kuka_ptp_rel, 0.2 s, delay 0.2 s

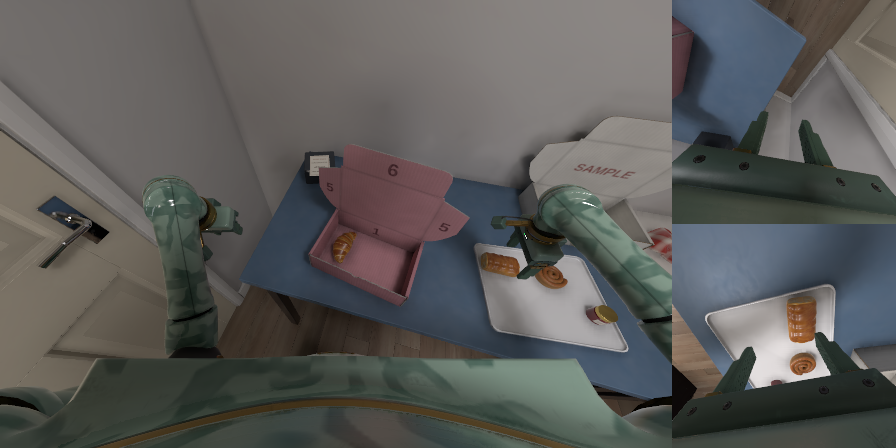R joints 10 54 -11 102 86 -123 157, 370 -473 124, -3 -20 -98, 99 -16 0, 83. L joints 13 -1 8 119 54 -140 48, 431 281 166, 34 1 -94, -3 100 0, 44. Torso joints 427. Base. Head 0 55. Camera 110 0 654, 57 0 -82, 0 -100 0

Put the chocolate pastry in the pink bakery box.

R: PTP_REL {A1 0.43, A2 -0.14, A3 -0.07, A4 -0.68, A5 -0.18, A6 0.08, A7 -0.52}
L: PTP_REL {A1 0.13, A2 0.05, A3 -0.13, A4 -0.28, A5 -0.14, A6 0.15, A7 0.01}
